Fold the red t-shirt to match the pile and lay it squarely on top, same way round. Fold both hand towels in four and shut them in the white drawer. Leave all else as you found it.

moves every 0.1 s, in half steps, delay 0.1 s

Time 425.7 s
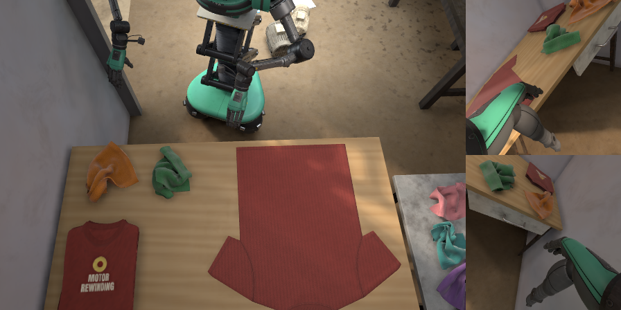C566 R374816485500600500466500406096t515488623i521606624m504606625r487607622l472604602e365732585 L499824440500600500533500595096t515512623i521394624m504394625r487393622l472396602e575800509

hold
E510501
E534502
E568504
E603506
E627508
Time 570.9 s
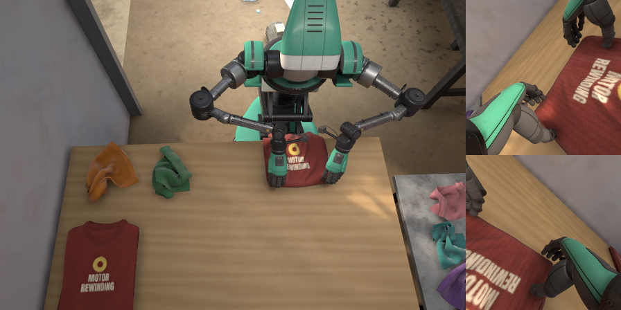C566 R547833370500600500502500400066t515506625i521587625m503587625r487588622l472590609e467788429 L598833375500600500535500594066t515494624i521413625m504413625r488412621l473412610e682795438

R500522506 L496520506
R500518504 L496518504
R500512502 L496514504
R500506502
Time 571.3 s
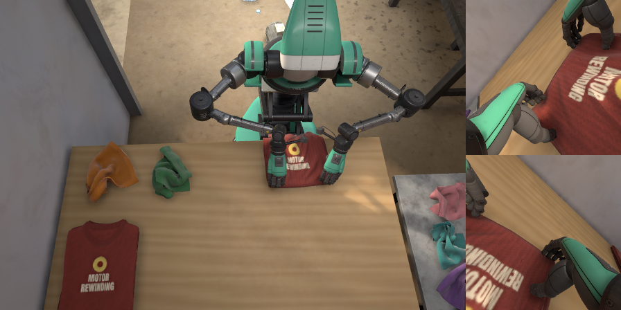C566 R547837371500600500502500400066t515506625i521587625m503587625r487588622l472590609e467790429 L598837376500600500535500594066t514494624i521413625m504413625r488412621l473412610e682797438

hold
hold
Rm501501500 L500500500500498500500t501500500
hold
hold
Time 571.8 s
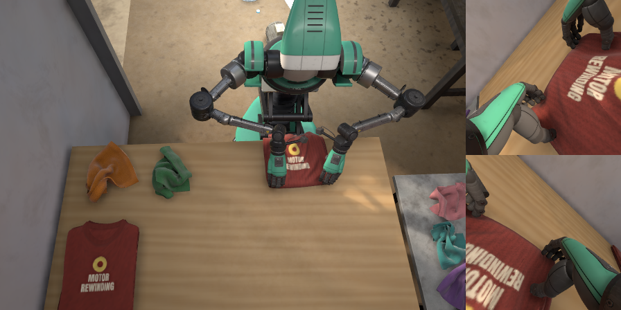C566 R547837371500600500502500400066t515506625i521587625m504588625r487588622l472590609e467790429 L598837376500600500534500594066t515494624i521413625m504413625r488412621l473412610e682797438

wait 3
R500502500 L500502500t500501500i500499500
R500504500 L500504500
R500506500m499499500 L500506500
R500508500 L500506500
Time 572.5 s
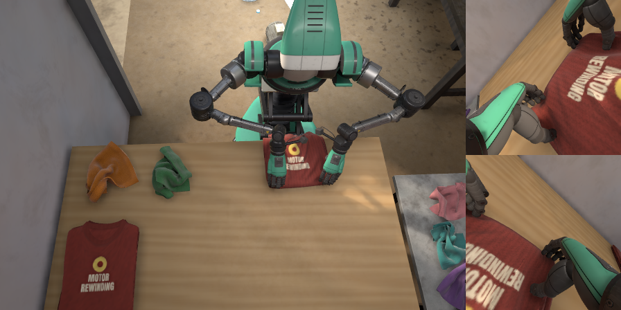C566 R547838371500600500502500400066t515506625i521587625m504588625r487588622l472590609e467790429 L597838376500600500534500594067t515494624i521412625m504413625r488412621l473412610e682797438

R500508500 L500506500
R500508500 Lm500499500
L500504500
R500504500t500500499 L500506500m501499500
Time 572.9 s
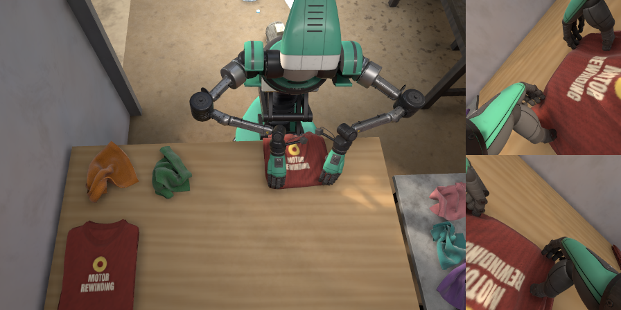C566 R547839371500600500502500400066t515506625i521587625m504587625r487588622l472590609e467791429 L597838376500600500534500594067t515494624i521412625m504413625r488412621l473412610e682797438

R500504500
R500506500
R500506500m501500500 L500506500t500499500
R500506500
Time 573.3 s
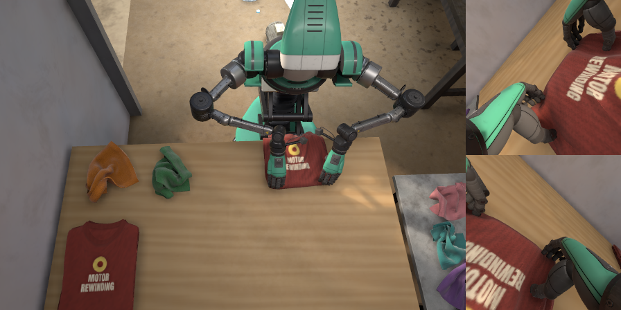C566 R547839371500600500502500400067t515506624i521587625m504587625r487588622l472590609e467791429 L597838376500600499534501594067t515494624i521412625m504412625r488412621l473412609e682797438

Ri501500500
Rm500501501
Rt501501501
Li499500500
hold
Ri500500501 Lm499500500
Rt500502500i499498500m500499499r500497500l500497500 Lt500498500i500501500r500503500l500502500
R500506500t501512500i499493500m500497499r500494500l500494500 Lt501488500i500506500m500503500r500506500l500504500
Rt501524498i499487499m500494499 Lt501479499i500511500m500506500l500503499
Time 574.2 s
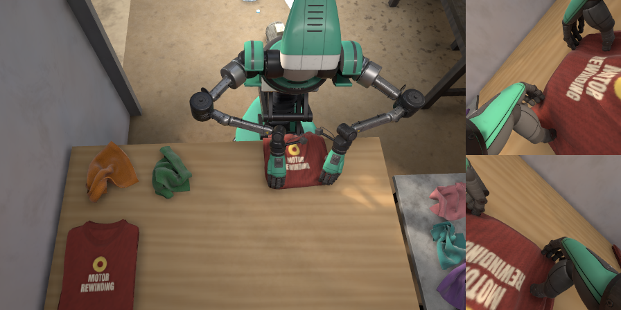C566 R547839371500600500502500400059t515510625i521584625m504585625r487584622l472585609e467791429 L597838376500600499534501594060t515489624i520414625m504414625r488416621l473417611e682797438

R500508498t502530495i500484498m500492499r500495500l500497500 L500508498t501478498i500512500m500507500r500504500l499501498
Rt502524495i500486498m500490499r500493500l500494500 Lt501483497i500512499m500508499r500506500l499504498
Rt501511498i500491499m500491500r500490500l500490500 L502506498t500492498i500509499m500507499r500509500l500507499
Rt500500501i500495500r500490500l500490500 Lt499499500m500506500r500509500l500507500
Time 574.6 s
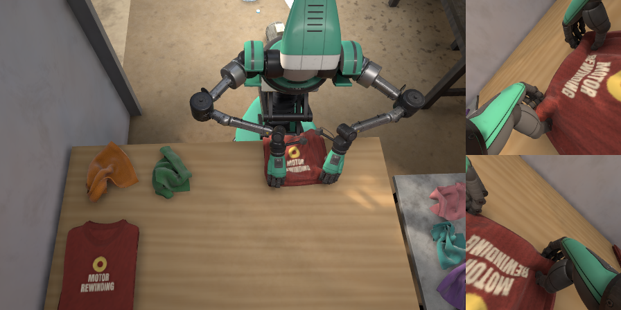C566 R547840371500600500502500400025t516532622i521570624m504574624r487575622l472576609e467791429 L597839375500600499534501594033t516472622i521424625m504423624r488424621l473423609e682798438

R500506500t499496502i500497501m500496501r500492499l500492500 L502506500t499503501r500507500l500506500
Rt499496502r500494499l500495500 L500508500t499504501i500503500l500504500
Rt499496501m500498500r500495500l500496500 Lm500502501r500503500l500503500
Ri500499500l500498500 Lt499503501l500501500
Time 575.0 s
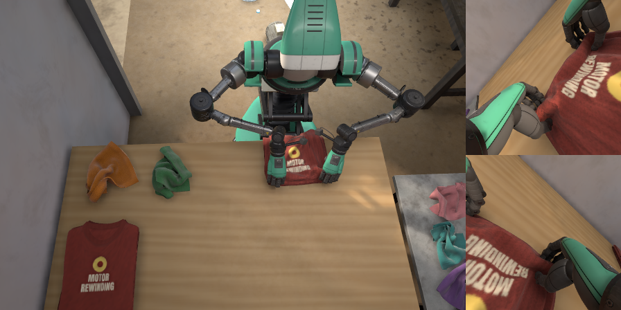C566 R547839371500600500502500400026t516529623i521569625m505571625r487568622l472569609e467791429 L597839375500600499534501594034t516475623i521426625m504425625r488429622l472428609e682798438

Rt500493501i500503500m500502500r500503500l500504500 Lt499506501i500499501m500499501r500497500l500497501
R500510500t500487501i500509500m499507500r500510500l500511500 L502508500t499510501i500495501m500495500r500492500l500491500
R500508500t499485501i500511500m499509500r500511500l500513500 Lt500511501i500494501m500494500r500490500l500490500
Rt499486501i500509501m500508501r500510499 Lt500509500i501494500
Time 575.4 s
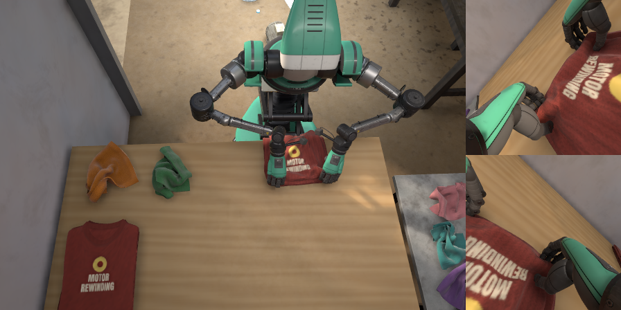C566 R547840371500600500502500400044t515520624i521579625m504579625r487578622l472581609e467791429 L597839375500600499534501594046t515483624i521423626m504421625r488421622l472419609e682798438

Rt500488501i500506501m500505501r500505499 Lt500507500i501495500m501496500
Rt500489500r500502500 L500506498t500506500i500495500
Ri500499499 Li500496500
Rt500499501i500496500m500497500r500497500l500498500 Lt500499500i500499500r500503500l500503500
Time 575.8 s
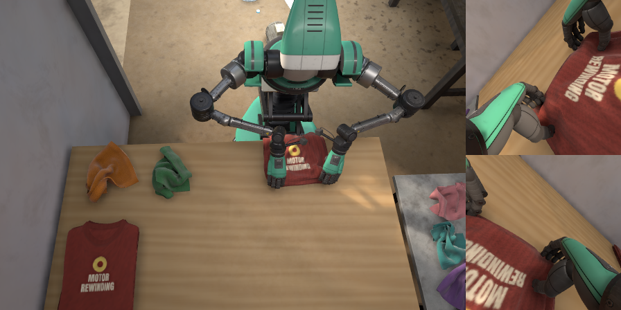C566 R547840370500600500502500400054t515513624i521582626m504582626r487581622l472582609e467791429 L597839375500600499534501594054t515488624i521419625m505418625r487419622l472417609e682798438

R500508502t500500501i500500499m500499500 Lt501489499i500505500m500502500r500506500l500506500
Rt501509500i500497500m500497500r500495500l500496500 L500506500t501479497i500511499m500505499
Rt501518497i500492499m500495499 Lt502470494i499516498m500508499
Rt502525495i500488499m500493498 L500508498t501479495m500507499r500503500l500503500
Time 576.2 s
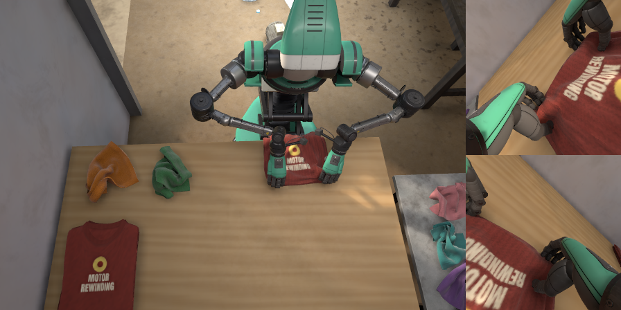C566 R547840371500600500502500400044t515519624i521578625m504578625r487577622l472578609e467791429 L597839375500600500534500594029t516470622i521428625m505423624r488424622l472423609e682798438

R498508498t502519496m500494499r500497500l500497500 Lt500493499i500507499m499505500r500506500l500505500
Rt501507499i500496500m500496500r500495500l500495500 Lt500503502i500504500m499504501r500507500l500507500
Rt500499501m500497500r500494500l500494500 L502506500t499506502i500502500r500506500
R500506498t499497502i500499500r500495500l500495500 L502508500t499505502r500505500l500504500
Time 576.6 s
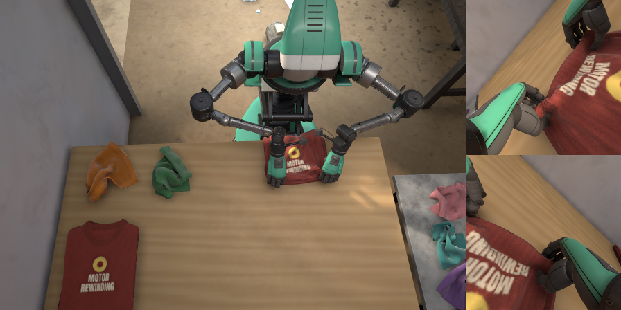C566 R547840371500600500502500400025t516532622i521571625m504573625r487572622l472573609e467791429 L597839375500600499534501594021t516466622i521431625m504428625r487431622l472430609e682798438

R500508500t499496502m500498500r500496500 Lt499505502
R500508500500500500500i500500501 Li500501500
Rt499494501i500502500m500501500r500501500l500502500 Lt499507501i500498501m500499500r500498500l500497500
Rt499489501i500503500m500503500r500505500l501506500 L502508500t499511501i500495501m500496500r500493500l500492500
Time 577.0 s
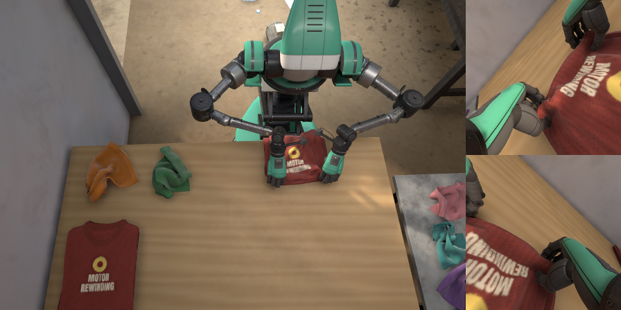C566 R547840370500600500502500400027t516530623i521572625m504572625r487569622l472571609e467791429 L597839375500600499534501594024t516469623i521431625m504429625r487433622l472431609e682798438

Rt499488502i500504500m500504501r500507500l501507500 Lt499513501i500493501m500496500r500491500l501491500
Rt500488502 Lt499512501i500493500m500496500
Rt500488501l500502500 Lt500510501i500494500
Rt500488501 Lt500509501i500495501m500498501l500499500
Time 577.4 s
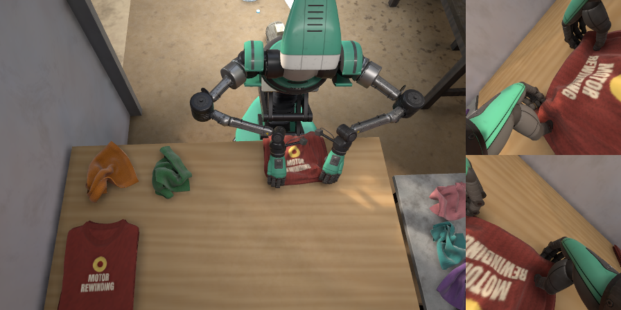C566 R547840370500600500502500400038t515523624i521575625m504576625r487576622l473578609e467791429 L597839375500600499534501594039t515479624i521425625m504424625r487424622l473422609e682798438

Rt500489501 Lt500508501
Rt500498501i500499500m500499500r500496500l500496500 L500506500t500502500i500499500m500499500r500503499l500502500
Rt500508499i500495499m500497499r500494500l500494500 Lt501492499i500505499m500502499r500505499l500505500
R500508500t501517497i500491499m500495499 Lt501482497i500510498m500505499
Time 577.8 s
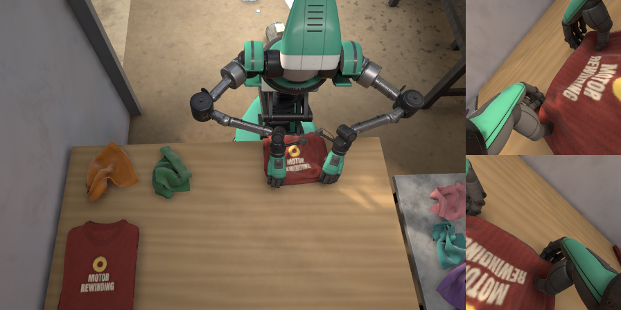C566 R547840370500600500502500400039t515521624i521574625m504575625r487573622l473574609e467791429 L597839375500600500534500594041t515480624i521423625m504424625r487426621l473425609e681798438

Rt502522495i500489498m500494498 Lt503473493i500514497m500507498
Rt502525492i500488497m500493498r500497500l500498500 Lt503472491i500515497m500508498r500502500l500502500
Rt501517495m500494499r500496500l500496500 L500506496t502482494m500507499r500504500l500503500
R498506498t501506499i500495499m500496500r500495500l500496500 Lt500494499i500507499r500505500l500504500
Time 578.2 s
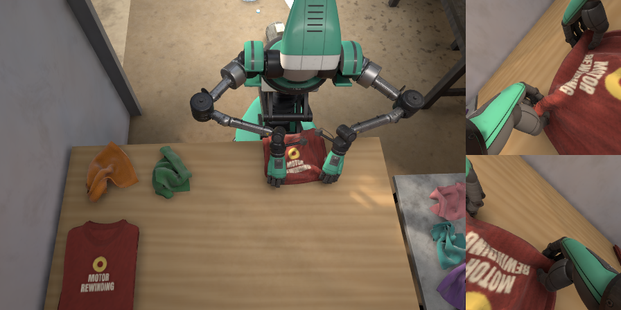C566 R547840370500600500502500400014t516538620i521566624m504569624r487569622l473570609e467791429 L597839375500600500534500594012t517459620i521433624m504431624r487430621l473428609e681798438

Rt500500501i499498500m500498500l500497500 L502506498t499500501i500504500m500503501r500505500l500505500
R498508498t500497502i499499501m500498501r500496500l500497500 Lt499503502i500502501r500505500l500504500
Rt499496502m500499501 L502508500t499504502l500503500
Rt499495502i500499500l500498500 Lt498505502i500501500r500503500l500502500
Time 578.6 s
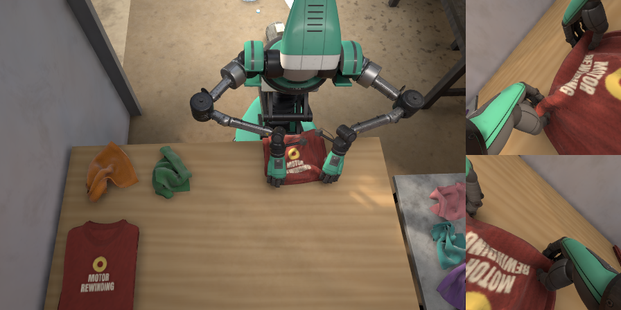C566 R547840370500600500502500400017t516536622i520567625m504568625r487565622l472566609e467791429 L597839375500600499534501594014t517463622i521434625m504433625r487435622l472434609e681798438

Rm500499500r501497499l500498500 Lr500503500l500502500
Lt498504501r500502500
Rt499494502i500500501r500500499l500502500 Lt498506501i500499500m500500501r500499500l500499500
Rt499491502i500501501m500501500r500504500l500505500 L502508498t498509502i500498501m500499501r500496500l500495500
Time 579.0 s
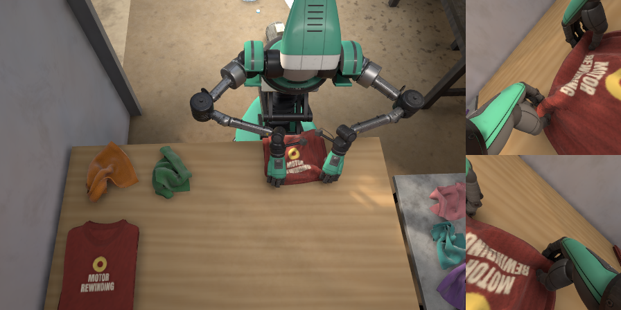C566 R547840370500600500502500400018t516534623i521567625m504567625r487565622l472566609e467791429 L597839375500600499534501594017t517465622i521434625m504433625r487435622l472434609e681798438

Rt499491502i500501500r500505500l500506500 Lt498510502i500498501m500498500r500495500l500494500
Rt499494502i500499500m500498500r500501500l500502500 Lt498507502i500501501m500501500r500499500l500498500
R500508500t499494502m500499500l500499500 Lt498506502i500501500
Rt500499501i500497500r500494500l500494500 Lt499502501m500501500r500505500l500504500
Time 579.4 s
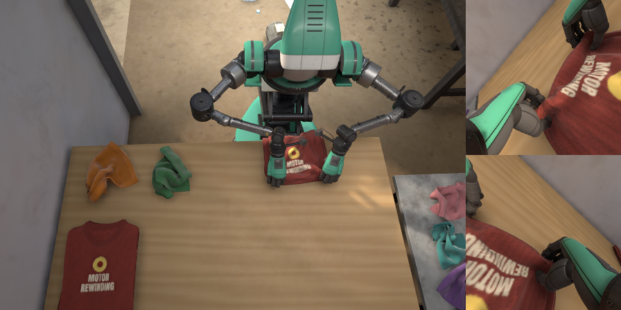C566 R547840370500600500502500400020t516532623i521567626m504568625r487567622l472569609e467791429 L597839374500600499534501594021t516469623i521434626m504433625r487433622l472431609e681798437

Rt500504499i500494499m500498499 L500508500t500496499i500503499m500502499r500506500l500506500
Rt501511497i500491498m500496499r500496500 Lt500490498i500507499m500503499
Rt502518494i500488496m500494498l500498500 L500508498t501483494i500511497m501505498
R498508498t503525490i500486495m500492497r500497500 Lt502474490i499515495m501507498
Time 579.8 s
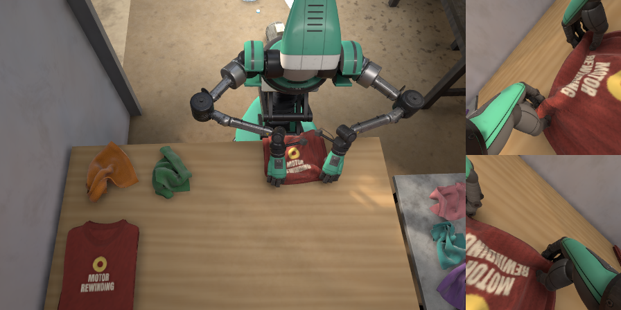C566 R547840370500600500502500400014t516535622i521563625m504565625r487563622l472564609e467791429 L597839375500600500534500594013t516464622i521437625m504435624r487437622l472437609e681798437

R498508496t503525489i499485494m500492497l500498500 Lt502476490i499515495m500508498r500503499l500501500
Ri499485495 Lt502478490
Rr500497499 L500508496t502477490i500516495m500507498r500503500l500502500
R498508496t503524489m501493498l500499500 Lt502477489m501507497r501503500l500502500
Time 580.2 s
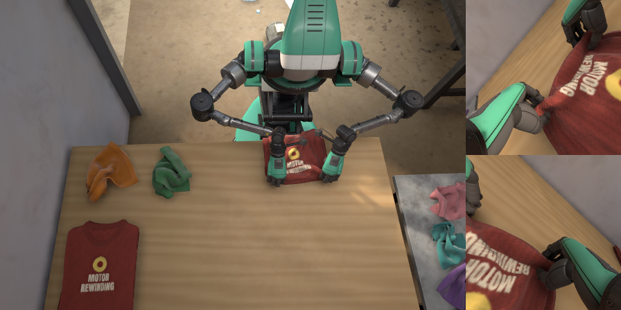C566 R547840370500600500503500400011t516538622i521563625m504564624r487562622l472562609e467791429 L597839374500600499534500594008t517461622i521438625m504438624r487439622l472438609e681798437

Ri499484494 L500508496t502476489i499516494m501508497r501504500l500503500
Rt503525489m500492497r500497499l500499500 Li499516494
R498508496i499483494 L500508496r500503499
Lt502475488i499517494
R498510494r501497500l500499500
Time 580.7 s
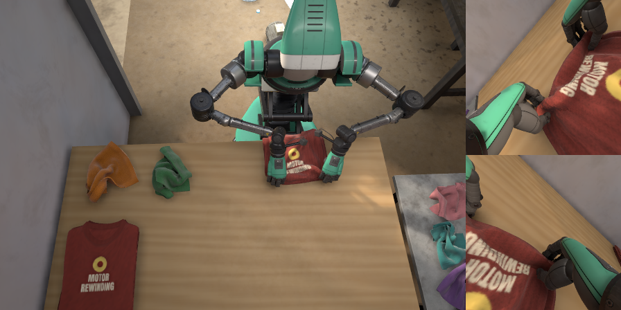C566 R547840370500600500503500400010t516538622i520563625m504563624r487561622l472561609e467791429 L597839374500600499534500594007t517461622i522439625m504439624r487441622l472441609e681798437

Rm501492497
R498508496 Lm500508497r500503499
Ll500501500
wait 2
Lt502474488
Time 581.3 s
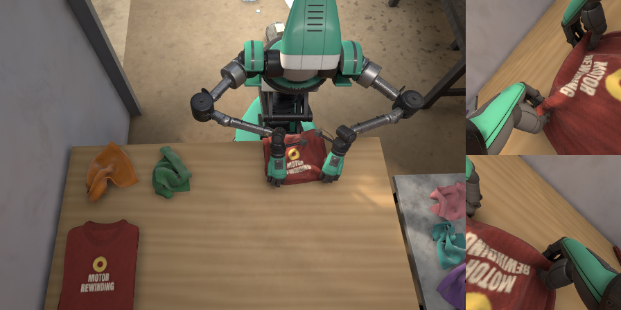C566 R547840370500600500503500400010t516537622i520562625m504563624r487560622l472560609e467791429 L597839374500600499534500594007t517461623i522439625m504439624r487442623l472442609e681798437

Li499517494
Rr500497499
hold
hold
Li500518493
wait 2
Lr500503500
hold
R498502494498500500500 L500504494498500500500
R500494488496500500500 L500494488496502500500
R500480480492500500500i500483494 L500480480494502500500
R502464472490502500500t503526488m500492497 L500466472490500500500l500501500
R500454468488502500500i500483494l501499500 L500456466488500500500m500508497
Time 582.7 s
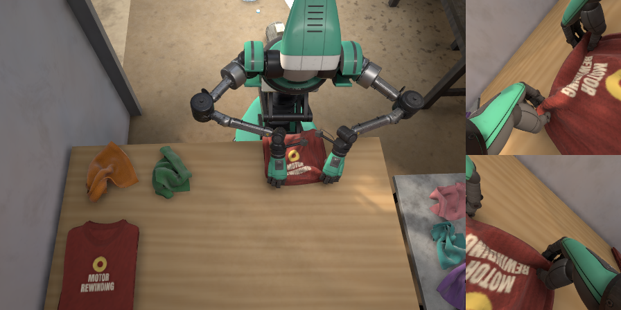C566 R547836366500600495503495400009t516538622i521562625m504562624r487559622l472560609e468791428 L597836370500600496535504594007t517461623i522439625m504440624r487443622l472442609e681797436

R502452466486500500500 L500454464486500500500
R502456462486500500500 L500458462486500500500
R502456460488500500500t503526488r500497499 L500460460488500500500t502474487m501508497
R502458460488500500500e512482492 L500458460490500500500
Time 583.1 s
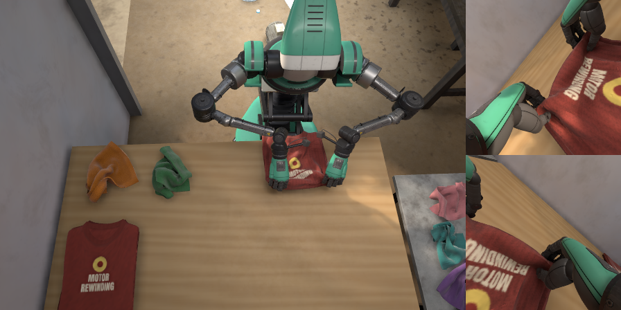C566 R548827358500599487502487401009t516538622i521562625m504562624r487559622l473559609e470788427 L597827363500599487535512593006t517461623i522439625m503440625r487443622l472443609e679795434

R502456462490500500500 L500456462490500500500
R502456464490500500500m500492497 L500456464490500500500
R500454466490500500500i499482493 L500456464490500500500e490482490
R500452468490500500500 L500454468490500500500
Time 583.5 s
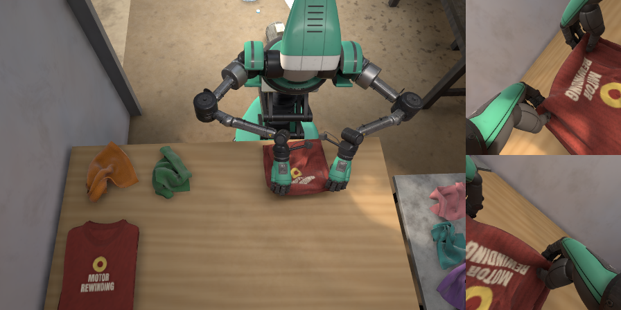C566 R548817350500598479502479402009t516538622i521562625m504562625r487559622l473559609e472785425 L597817354501598480535519592006t518461622i522439625m504440625r487443622l472443609e676793432

R500448472490500498500 L500450472488500500500r501502499
R502448478488500500500t503526488 L500448476488500500500
R502446482488500500500 L500446480488500500500
R502444484488500500500l500499500e506478500 L500444484488500500500
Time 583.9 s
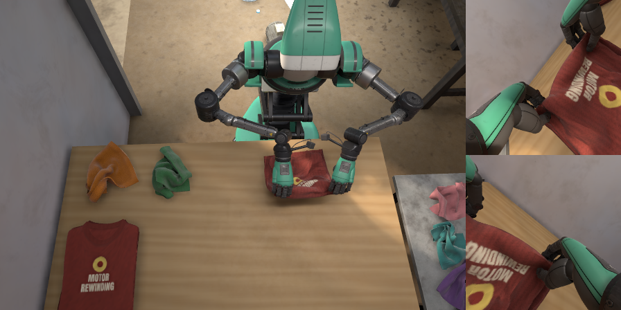C566 R548808345500596473503473404009t516539622i521562625m504562625r487559622l473559609e474782424 L597808349501596473535525590006t518461622i522438625m504440625r488443622l472443609e674790430

R500442486488500498500 L500444486488500500500
R500442488488500500500 L500442488490500500500
R500444490490500500500i499481493m501491497 L500444490490500500500t501474488
R500442490490500500500 L502442490490500500500
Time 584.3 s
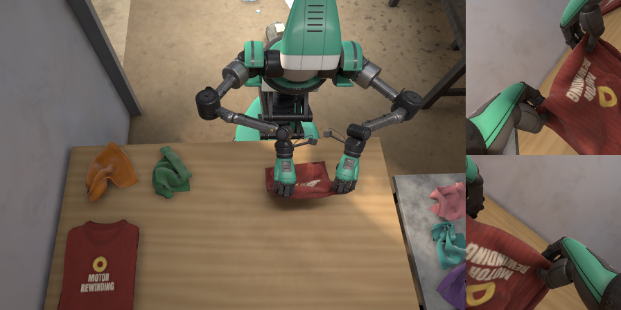C566 R548797342501594466503466406009t516539622i521563625m504562625r487559622l473558609e475778424 L597797346501594467535531588006t518460622i522438625m504440625r488443622l472443609e673786429

R500442492490500500500 L500444490490500500500e494476498
R500442494490500500500t503526488 L500442492490500500500i498519493
R500442494490502500500r501497500e510476500 L500440492490500500500t501474487r500502499l501501500
R500440494490500500500e508476502 L500440494490500500500m501509496
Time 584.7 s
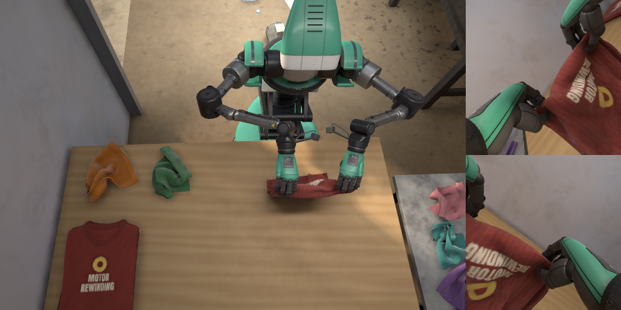C566 R548785340501592460502460408009t516539622i520563626m504562625r487558622l473558609e477775424 L597785344501592460536537586006t517460623i520438626m504440625r488443622l472443609e671782428

R502440496490500500500i500480493e508476502 L500442494492500500500
R500440496490500498500r500497499 L500442496492500500500r500502500
R500444498492500498500l500499500 L500444496492500500500
R500440498492500500500t502527487m500490496 L500438498490500500500
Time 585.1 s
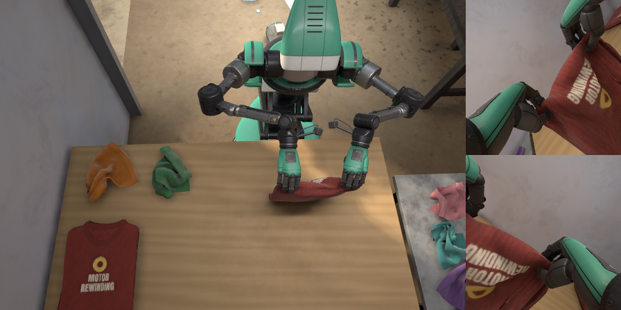C566 R548773339501589455502455411009t517539623i521563626m504562625r487558623l473558609e478771425 L597774343501589455536541584006t517460623i520438626m505440625r487444622l473444609e669778427

R500440500492500500500 L500440500490500500500
R500446500492500500500 L500448500492500500500e488476498
R500458500494500500500i499479492 L500458500e494480502
R500476500496500500500 L500474500496500500500
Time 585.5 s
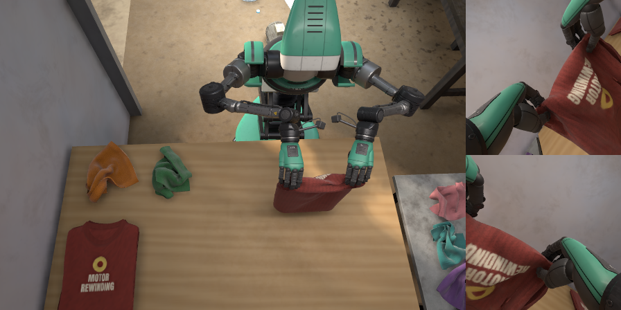C566 R548762338501587451502451413008t517539623i522563626m504562626r487558623l473557609e480767425 L597762342501587451536546582006t517460623i520438626m505440625r487444622l473444609e667774427

L500490500
hold
R500498502
hold
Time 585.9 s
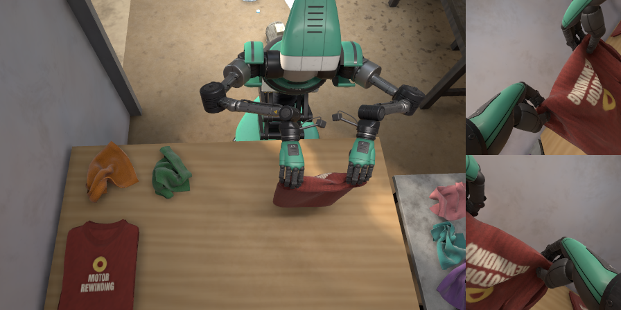C566 R548762338501587450502450413008t517539623i523563626m504562626r487558623l473557609e480767425 L597762342501587450536546581006t517460623i520438626m505440625r487444622l473444609e667774427

hold
hold
hold
hold
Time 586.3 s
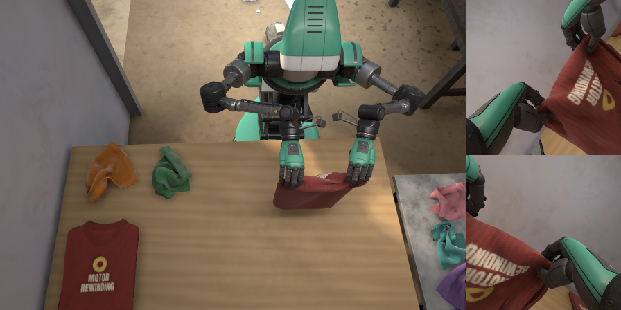C566 R548762338501587450502450413008t517539623i523563626m504562626r487558623l473557609e480767425 L597762342501587450536546581006t517460623i520438626m505440625r487444622l473444609e667774427

hold
hold
hold
hold
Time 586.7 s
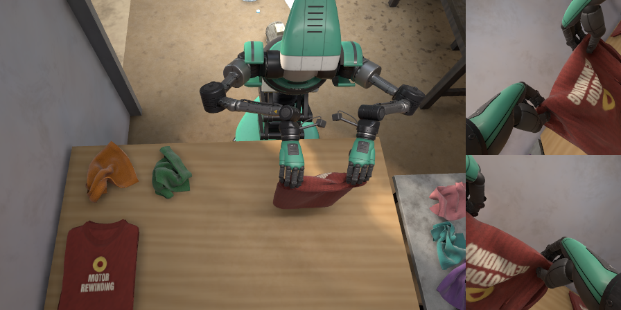C566 R548762338501587450502450413008t517539623i523563626m504562626r487558623l473557609e480767425 L597762342501587450536546581006t517460623i520438626m505440625r487444622l473444609e667774427

hold
hold
hold
hold
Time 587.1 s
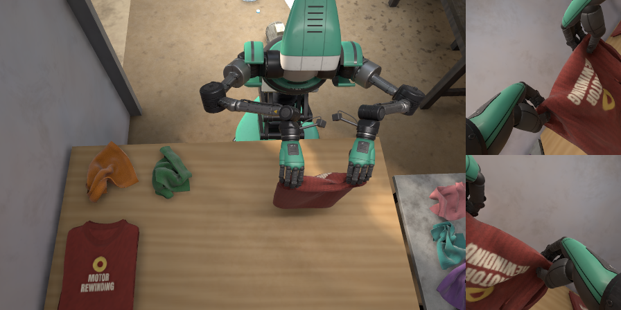C566 R548762338501587450502450413008t517539623i523563626m504562626r487558623l473557609e480767425 L597762342501587450536546581006t517460623i520438626m505440625r487444622l473444609e667774427

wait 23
R500496502 L500496502
R500482504498500500500e506504494 L500482504e492504494
R500462506e516508488 L500462508498500500500e482504490
R500444508498500500500e524502488 L500444508e476492492
R500434508498500500500e528492492 L500434508e472478496
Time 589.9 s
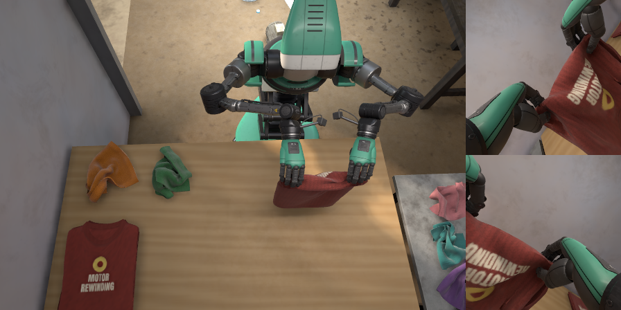C566 R548755339501586449502449414008t517539623i523563626m504562626r487558623l473557609e483767423 L597755343501586449536547581006t517460623i520438626m505440625r487444622l473444609e664773426

R500446506e526486496 L502446504e476476500
R500452500e524482500 L500454500e478474502
R500460496e520478504 L500460496e482474506
R502458498e520476506 L500458498e482472506
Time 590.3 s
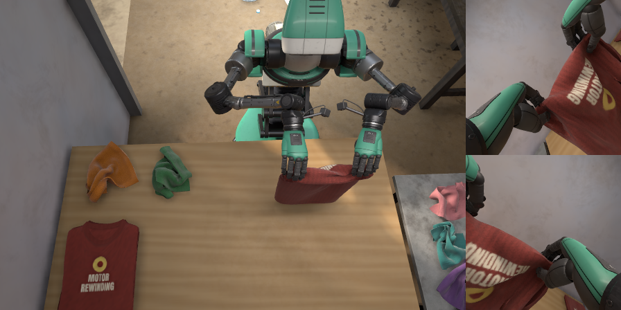C566 R548746340501586449502449414008t517539623i523563626m504562626r487558623l473557609e488764423 L597746343501586450536547581006t517460622i520438626m505440625r487444622l473444609e659768426

R500460500e520478506 L500460500e484472508
R500460500e524480504 L500462500e480474506
R500466496e526486504 L500466496e478478506
R500476494e526494504 L500478494e480486506
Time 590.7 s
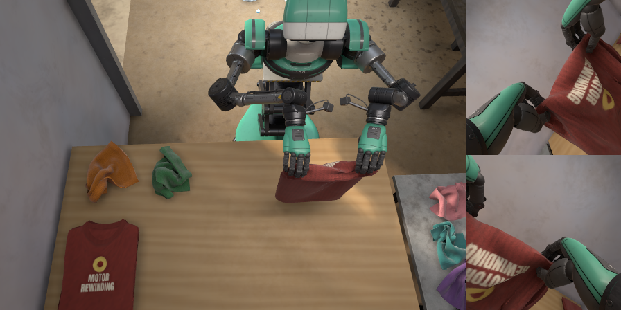C566 R548738339501586450502449414008t517539623i523563626m504562626r487558623l473557609e492760424 L597738343501586450536547581006t517460623i520438626m505440625r487444622l473444609e655762427

R500494494500500500500e524510500 L500494494e482502502
Re516514498 Le488510496
hold
hold
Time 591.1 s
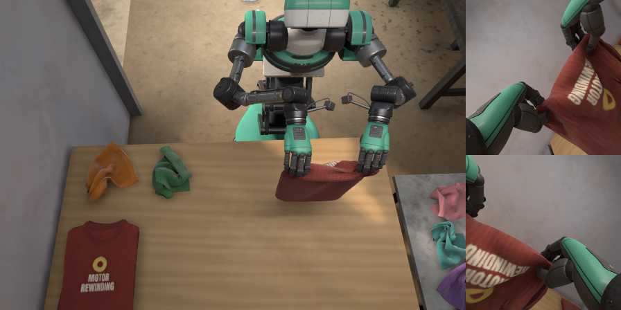C566 R548737338501587450502450413008t517539623i523563626m504562626r487558623l473557609e495762424 L597737342501587450536546581006t517460623i520438626m505440625r487444622l473444609e653763427

hold
hold
R502496504500500500500
R502496502e516512496
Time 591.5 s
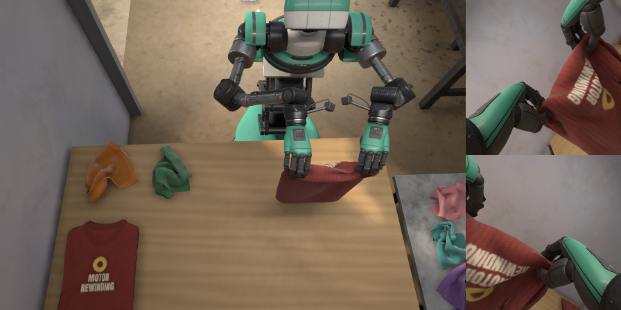C566 R548737338501586450502450414008t517539623i523563626m504562626r487558623l473557609e496761424 L597737342502587450536546581006t517460623i520438626m505440625r487444622l473444609e653763427

Re536534492
R500496500e556548490
Re566550492
R498494502e572544496
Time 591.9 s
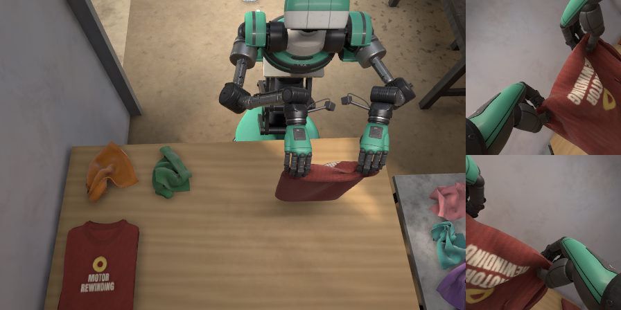C566 R548737338501587450502450413008t517539623i523563626m504562626r487558623l473557609e505769422 L597737342502587450536546581006t517460622i520438626m505440625r487444622l473444609e653763427

R498496502498502500500e574540498
Re578534502
Re580528506
R500496502e584518512
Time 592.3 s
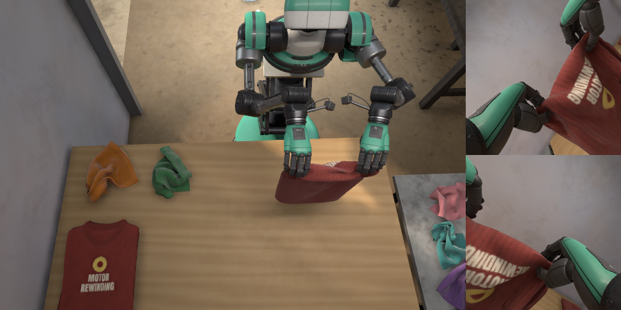C566 R548737338501587450502450413008t517539623i523563626m504562626r487558623l473557609e520776423 L597737342502587450536546581006t517460623i520438626m505440625r487444622l473444609e653763427

R498496502e578512514
Re550506510
hold
hold
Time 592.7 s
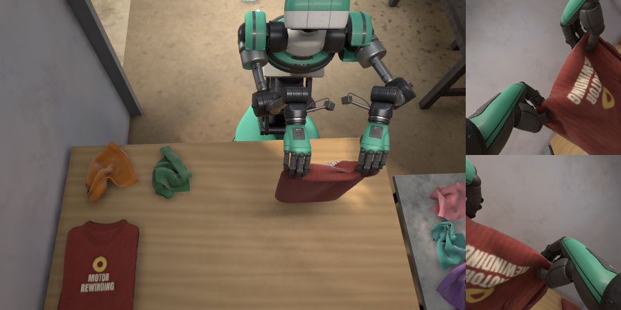C566 R548737338501587450502450413008t517539623i523563626m504562626r487558623l473557609e531778425 L597737342501586450536546581006t517460622i520438626m505440625r487444622l473444609e653763427

hold
R500498502
hold
hold
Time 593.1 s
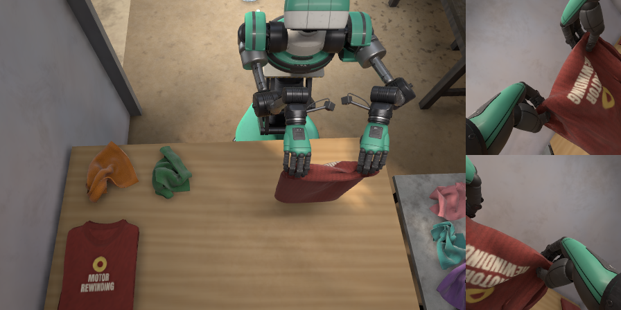C566 R548737338501587450502450413008t517539623i523563626m504562626r487558623l473557609e531778425 L597737342501586450536546581006t517460622i520438626m505440625r487444622l473444609e653763427

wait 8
B501496500
B503489499
B505480498
R490500498500500498500 L490500498502500500500 B507472497
